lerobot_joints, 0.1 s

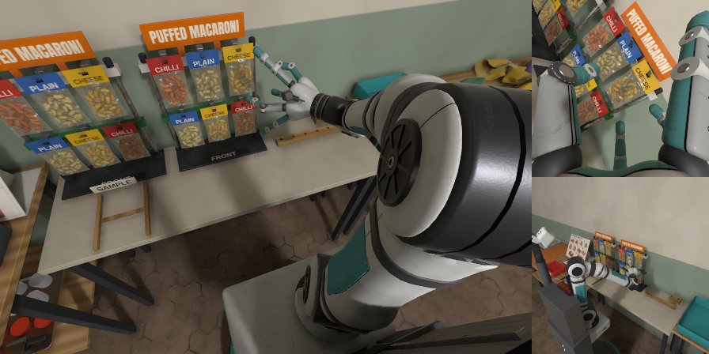R joints 31 -8 136 -78 -69 140, 549 -26 324, 81 58 -7, 58 -82 0, 102, tips 0 -59 147, 111 -36 131, 35 48 146, -35 47 146, -113 -37 129. Torso joints 461. Base. Camera 11 161 680, 58 -20 -79, -33 -94 0
{"j1.pos": 31.1, "j2.pos": -7.6, "j3.pos": 136.2, "j4.pos": -78.0, "j5.pos": -69.2, "j6.pos": 140.1, "grip.pos": 65, "thumb_x.pos": 0.0, "thumb_y.pos": -59.3, "thumb_z.pos": 146.8, "index_x.pos": 111.3, "index_y.pos": -36.2, "index_z.pos": 130.6, "middle_x.pos": 34.6, "middle_y.pos": 47.8, "middle_z.pos": 146.5, "ring_x.pos": -34.6, "ring_y.pos": 47.4, "ring_z.pos": 146.4, "little_x.pos": -113.3, "little_y.pos": -36.8, "little_z.pos": 128.8, "t1.pos": 461.4, "forward.pos": 0.0, "left.pos": 0.0, "turn_left.pos": 0.0}

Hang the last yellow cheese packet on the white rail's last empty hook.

{"done": true}
